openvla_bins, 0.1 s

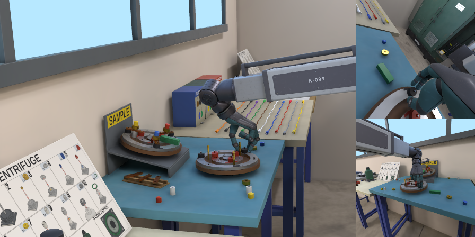R 225 99 1704, 5 98 21, 98 -8 15, 24, tips 15 27 122, 24 67 122, 6 66 122, -8 29 66, -17 31 56. Base. Camera 1369, -4 -98 -21

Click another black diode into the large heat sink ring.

128 125 127 128 128 129 71 128 128 128 128 128 128 128 128 128 128 128 131 128 128 130 128 128 128
